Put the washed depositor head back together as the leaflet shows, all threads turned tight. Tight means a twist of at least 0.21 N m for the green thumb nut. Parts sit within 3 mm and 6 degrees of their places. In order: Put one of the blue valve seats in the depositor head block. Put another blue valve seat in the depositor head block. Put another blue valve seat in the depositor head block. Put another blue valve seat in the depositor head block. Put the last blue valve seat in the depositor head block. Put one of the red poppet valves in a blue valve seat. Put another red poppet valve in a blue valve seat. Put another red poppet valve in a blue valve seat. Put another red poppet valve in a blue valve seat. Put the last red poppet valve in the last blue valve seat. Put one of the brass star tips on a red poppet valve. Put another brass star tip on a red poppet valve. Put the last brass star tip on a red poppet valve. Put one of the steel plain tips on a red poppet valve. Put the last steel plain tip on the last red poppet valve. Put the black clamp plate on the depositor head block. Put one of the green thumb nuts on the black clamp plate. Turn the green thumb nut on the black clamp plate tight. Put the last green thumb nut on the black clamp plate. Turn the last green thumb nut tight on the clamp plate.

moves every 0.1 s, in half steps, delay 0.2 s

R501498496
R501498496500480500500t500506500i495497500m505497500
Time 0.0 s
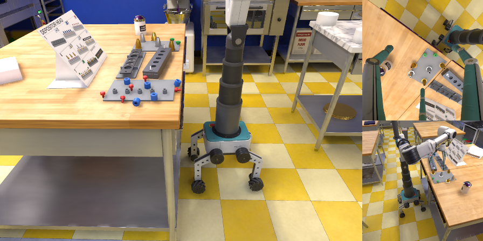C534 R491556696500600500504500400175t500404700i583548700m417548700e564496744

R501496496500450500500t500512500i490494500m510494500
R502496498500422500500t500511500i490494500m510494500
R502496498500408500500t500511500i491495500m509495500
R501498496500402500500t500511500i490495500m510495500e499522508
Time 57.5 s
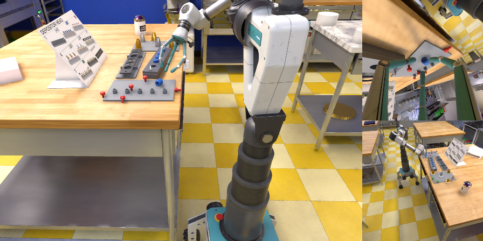C534 R482616534463574444519447417043t500472700i524514700m476514700e589525557

R481478456544486481500
R481484452542484482500
R481488452541484480500
R481490450541484480500
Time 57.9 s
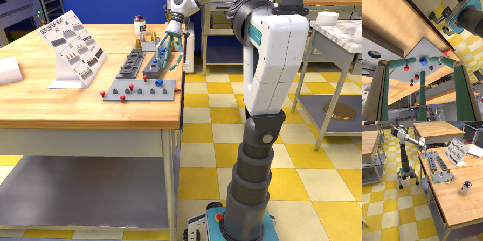C534 R480613530475589462521466408043t500472700i524514700m476514700e582514556

R478494449541484478500
R478498449539484478500e389512518
R479510455535484479500e392532522
R483518464530488483500e404546520
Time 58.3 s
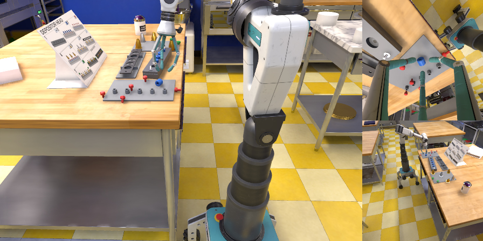C534 R478612523489598481526484405043t500472700i524514700m476514700e568508557

R489516477521492489500
hold
hold
hold
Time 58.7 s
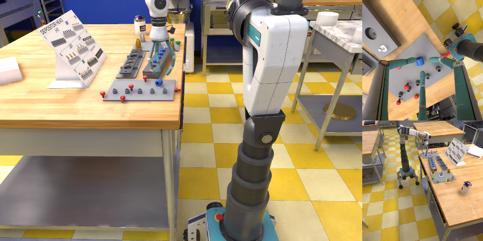C534 R476615519499600496532496405043t500472700i524514700m476514700e552513560

R501498496
hold
R501500496500502500500
R499508494500510500500
R499520492500518500500
R497530492500528500500
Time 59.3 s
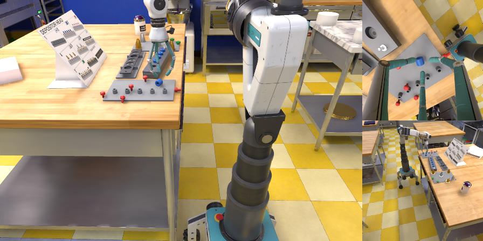C534 R476616519500600497532497405043t500472700i524514700m476514700e550514560

R499534492500532500500
R501534494500532500500
R501532496500528502500
R501522496
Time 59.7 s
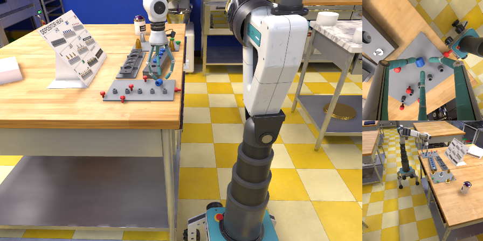C534 R475620518500600497520497402043t500472700i524514700m476514700e549516561

R501510496500510500500
R502502498500504500500
hold
R502498498
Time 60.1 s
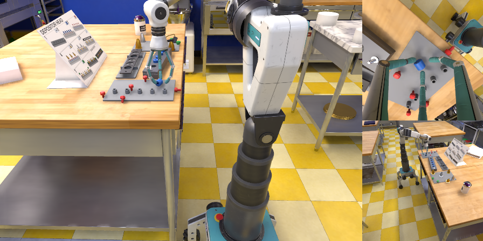C534 R475624518499600497508497400043t500472700i524514700m476514700e547518561

hold
Rt500503500i497499500m503498500
Rt500509500i492496500m508496500
Rt500502499i497499499m502499499
Rt500506498i492495497m508495497
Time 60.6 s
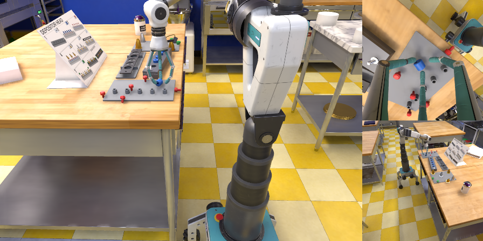C534 R475624518499600497507497400041t500473700i523513700m477514700e547518561

Rt500505500i497498500m504497500
Rt500498501m498501501
Rt500499500i502501501m499499500
Rt500504499i496498499m505496498
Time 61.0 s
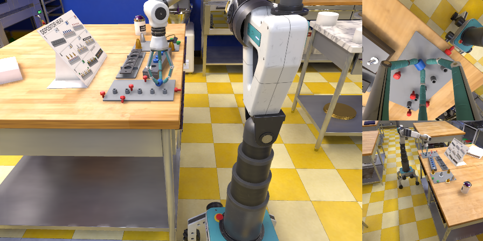C534 R475624518499600497507497400026t500479699i515509698m483511699e547518561

Rt500510498i490494497m512493497
Rt500509498
Rt500508498m509491497
Rt500508498m506489497
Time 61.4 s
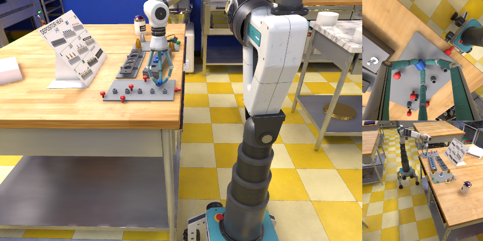C534 R475624518499600497507497400022t500480699i511507698m484511699e547518561

hold
Rm506488497
hold
hold
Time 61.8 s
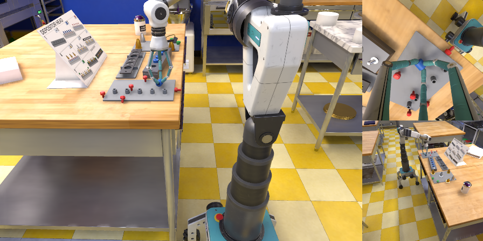C534 R475624518499600497507497400018t500481699i507504697m486512699e547518561

R502482498498500502500
R502468500492502503500
R503462508481502507500
R506470515470504513500m506488497
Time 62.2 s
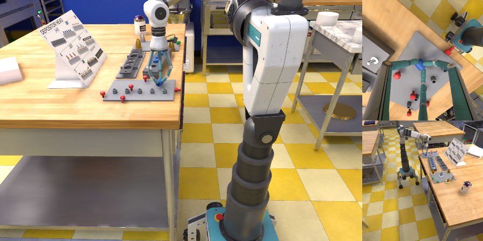C534 R475624518499600496507497400018t500480699i507504697m485511699e548517561

R506480525460506516500
R506490529456508519500
R505494532454508519500
R504498530454508519500
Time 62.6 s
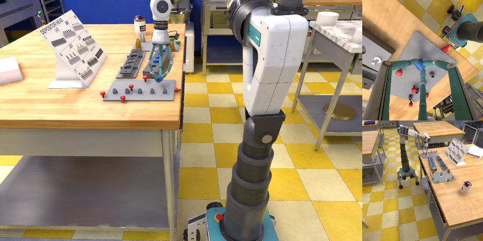C534 R475619519493598483507484402018t500480699i506504696m484510699e557512560

R506502529454506517500
R506504527456506517500
R506506527456506517500
R506506525456506517500
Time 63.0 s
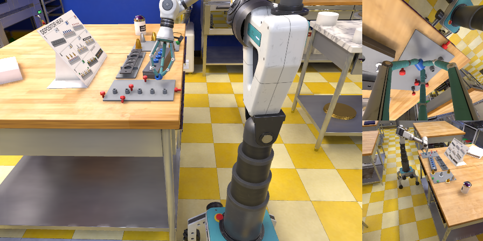C534 R475618523483590460505460408018t500480699i506504696m484510700e569515559

R506510525454506517500
R506512525454506517500
R503520522458506514500
R502524516464504513500
